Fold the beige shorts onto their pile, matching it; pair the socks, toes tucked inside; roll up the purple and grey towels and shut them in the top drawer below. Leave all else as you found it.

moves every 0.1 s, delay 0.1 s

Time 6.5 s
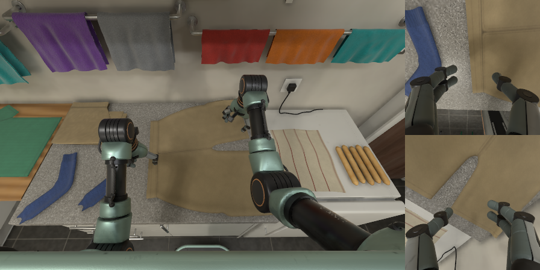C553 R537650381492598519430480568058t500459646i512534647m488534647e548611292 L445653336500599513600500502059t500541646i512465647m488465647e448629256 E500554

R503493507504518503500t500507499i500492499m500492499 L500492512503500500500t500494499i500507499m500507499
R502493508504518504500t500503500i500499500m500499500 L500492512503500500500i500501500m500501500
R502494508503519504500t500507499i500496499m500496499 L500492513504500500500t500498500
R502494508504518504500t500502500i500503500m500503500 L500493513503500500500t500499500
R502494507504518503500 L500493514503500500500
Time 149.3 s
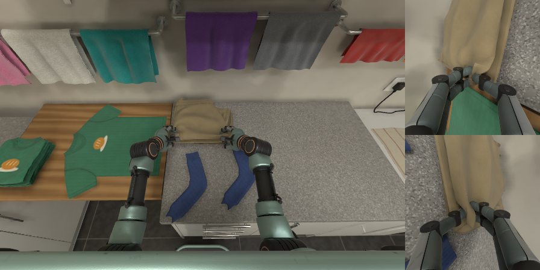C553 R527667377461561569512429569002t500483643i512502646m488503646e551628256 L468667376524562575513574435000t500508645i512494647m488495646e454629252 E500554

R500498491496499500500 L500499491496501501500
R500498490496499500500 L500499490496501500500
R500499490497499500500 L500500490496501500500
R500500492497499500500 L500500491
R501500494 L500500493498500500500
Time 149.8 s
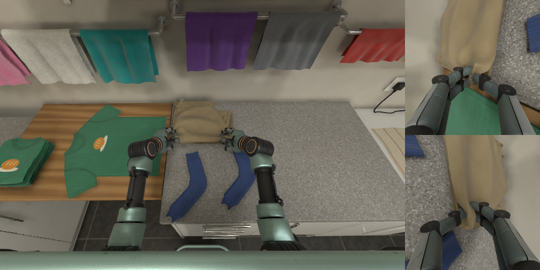C553 R527667373461564566511433573002t500483643i512502646m488503646e551628255 L468666372526566571512571430000t500508645i512494647m488495646e454629251 E500554

R501499496 L500501496
hold
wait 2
R500498500t500523489i500481488m500481489 L500499499t500475484i500523487m500518489
R501497501t500511496i500497495m500497496 L500498500t500490493i500508494m500505495
R501496502t500496501i500516500m500516500 L499498501t500508500i500491499m500489500
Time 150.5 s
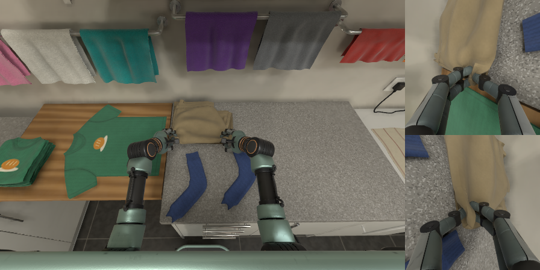C553 R527666373460565565511433573002t500483643i512502646m488503646e551629255 L468666372526566570512570430000t500508645i512493647m488495646e454629251 E500554

R501496502t500491502i500522500m500522501 L499497502t500515501i500485500m500483501
R501496502t500489502i500522500m500522501 L499496502t500517502i500484501m500482502
R500497502t500492502i500514501m500513501 L500496502t500511501m500489501
R500497502t500497500i500505500m500504500 L500496502t500503500i500496500m500497500
R500496501t500501500i500500501 L500496501i500501500
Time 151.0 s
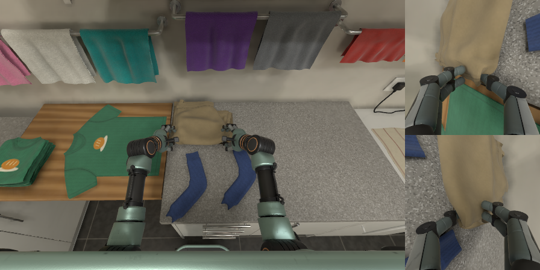C553 R527665374460565565511433574037t500473646i512526646m488526646e552628256 L468665373526567570512570429030t500524645i512477647m488477647e454629253 E500554

R502494497t500504499i500498500m500498500 L499495497t500499500
R503493492t500508498i500495499m500494499 L498493492i500501500
R504492488t500499500i500499500m500499500 L497491487
R505490485t500497501 L497489484
R507487481 L496486481
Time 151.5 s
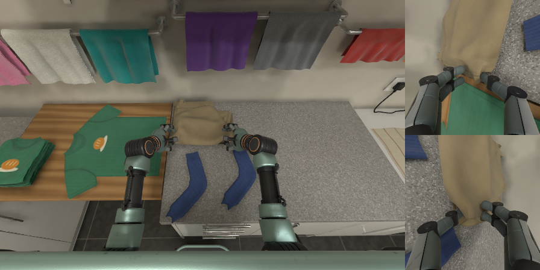C553 R529662370460565565511433574032t500475645i512524646m488524646e552629253 L467662369526567570512570429028t500523645i512478647m488478646e454629249 E500554

R509485478 L495485477
R510482475 L493483473
R510482474 L493482473
R507488482 L495487482
R502495493 L498495493
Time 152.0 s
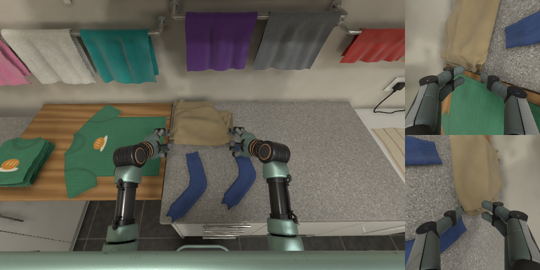C553 R533654360461565565511433574034t500474646i512524647m488525646e556630243 L464654358526567570512570429028t500523645i512478647m488478646e453630239 E500554

L500499500
hold
hold
hold
R501499497 L500498497
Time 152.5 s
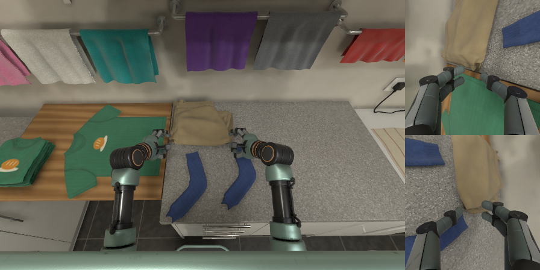C553 R533654359460565565511433574034t500474646i512524647m488525646e556630243 L464654357526567570512570429028t500523645i512478647m488478646e453630238 E500554

R502499497
hold
hold
R500499500
hold
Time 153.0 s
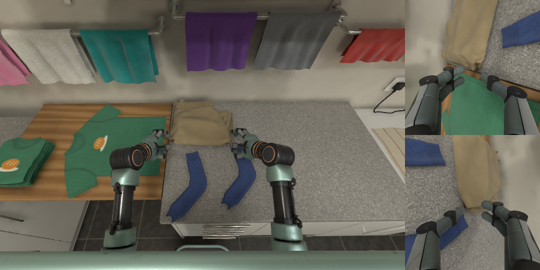C553 R534654359460565565511433574034t500474646i512524647m488525646e556630243 L464654357526567570512570429028t500523645i512478647m488478646e452630238 E500554

B498498503
L500499498 B494491513
B487480526
B481469541
B475459553
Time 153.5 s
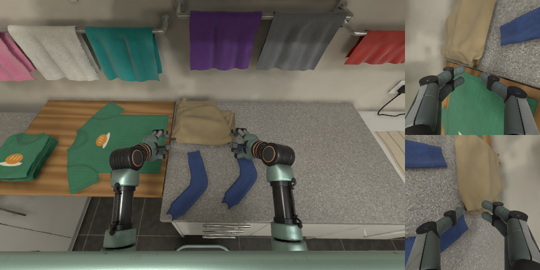C553 R535654358461565565510433574034t500474646i512524647m488525646e560630241 L465654357526567570512569429028t500523645i512478647m488478646e456630234 E500554

B471452563
B467446571
B466443576
B466442577
B467443576
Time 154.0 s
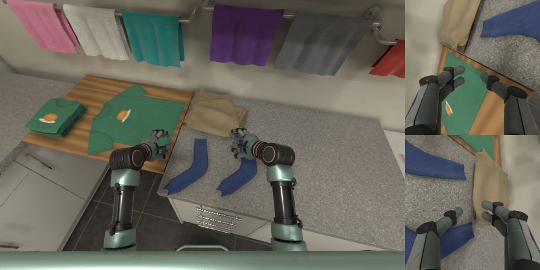C553 R534654360460565565511433573034t500474646i512524647m488525646e557630244 L464654358526567570512570429028t500523645i512478647m488478646e453630239 E500554

B469446571
B471451564
B475459555
B480468543
B487479529
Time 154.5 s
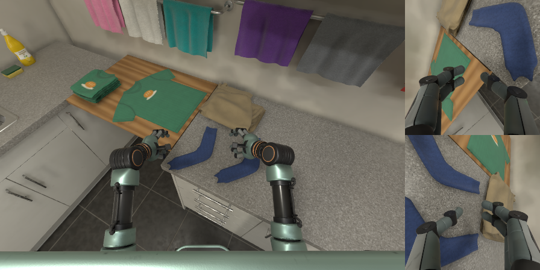C553 R533654360460565565511433573034t500474646i512524647m488525646e556630244 L463653358525567570512570429028t500523645i512478647m488478646e452630238 E500554

B493489515
hold
hold
hold
hold
